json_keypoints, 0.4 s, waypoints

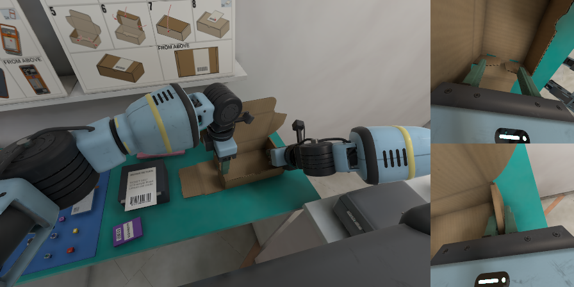R 517 -296 25, 69 4 -72, 3 -100 -3, 11. L 490 -102 70, 0 -2 -100, -100 -8 0, 65. Base. Head -13 49. Camera 188 -16 504, 65 -15 -75, -22 -97 0
{"right": {"points": [434.1, -300.7, 111.0, 516.8, -280.2, 25.1, 517.7, -311.0, 24.2]}, "left": {"points": [490.3, -100.5, 190.3, 447.6, -105.7, 70.4, 532.5, -99.3, 70.2]}, "base": [0.0, 0.0, 0.000], "head": [-0.226, 0.850]}

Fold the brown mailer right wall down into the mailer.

{"right": {"points": [434.6, -304.6, 111.1, 516.9, -282.4, 25.7, 519.1, -308.1, 25.0]}, "left": {"points": [490.9, -98.5, 212.7, 460.2, -102.9, 92.7, 522.4, -98.7, 92.8]}, "head": [-0.230, 0.839]}
